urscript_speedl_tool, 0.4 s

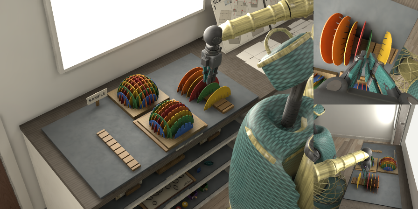R 242 1173 1476, 0 100 -1, 63 -1 -77, 9. Base. Camera 2063, 0 67 74, 100 0 0

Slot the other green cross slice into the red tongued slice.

speedl(in_tool([0.017, 0.000, 0.028, 0.00, 0.00, 0.00]), a=5)
rq_move(233)
set_base([0.000, 0.000, 0.000])
